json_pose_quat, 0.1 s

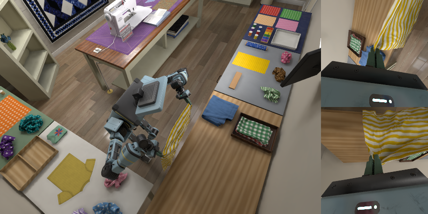R 468 -275 322, 54 11 -83, -25 97 -4, 3. L 471 224 322, 69 -16 -71, -72 -5 -69, 2. Base. Camera 767 -618 1576, -33 46 -82, 87 48 -8
{"right": {"position": [0.468, -0.275, 0.322], "rotation": [0.288, -0.124, 0.949, 0.019], "gripper": 0.003}, "left": {"position": [0.471, 0.224, 0.322], "rotation": [0.207, -0.649, 0.658, -0.322], "gripper": 0.002}, "base": [0.000, 0.000, 0.000]}

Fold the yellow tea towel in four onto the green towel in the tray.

{"right": {"position": [0.469, -0.279, 0.291], "gripper": 0.000}, "left": {"position": [0.470, 0.221, 0.291], "gripper": 0.000}}
